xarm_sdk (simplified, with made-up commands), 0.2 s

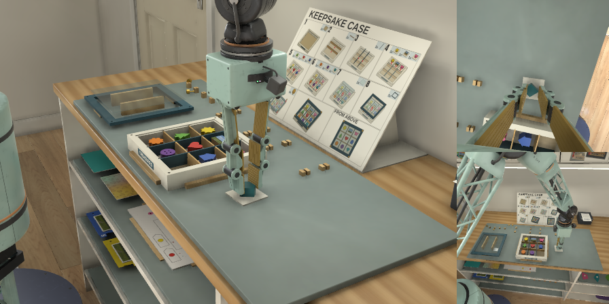R 6 -743 53, 1 -1 -100, -83 56 -1, 29. Base. Camera -879 -1059 546, 84 33 -43, 37 -93 0
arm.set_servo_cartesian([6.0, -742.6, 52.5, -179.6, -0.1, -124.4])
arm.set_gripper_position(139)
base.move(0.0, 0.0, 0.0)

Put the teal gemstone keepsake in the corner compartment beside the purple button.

arm.set_servo_cartesian([6.0, -742.6, 65.5, -179.6, -0.1, -124.4])
arm.set_gripper_position(96)
base.move(0.1, 0.1, 0.0)
